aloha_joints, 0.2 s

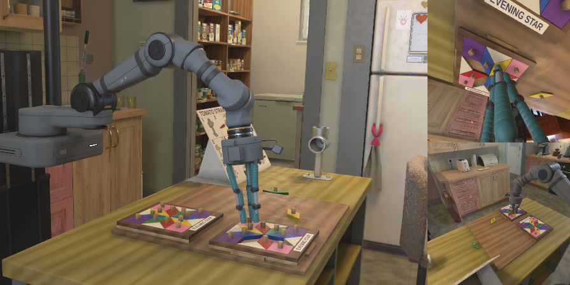R joints -20 22 53 75 -19 48 104, 724 17 881, 20 -8 -98, -89 40 -22, 21. Torso joints 759. Base. Camera 1115 -1033 1256, -42 89 -17, 90 43 3
[-0.355, 0.384, 0.917, 1.305, -0.333, 0.829, 1.822, 0.16, 0.759, 0.000, 0.000, 0.000]

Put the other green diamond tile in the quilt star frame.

[-0.403, 0.378, 0.868, 1.341, -0.347, 0.839, 1.845, 0.16, 0.759, 0.000, 0.000, 0.000]
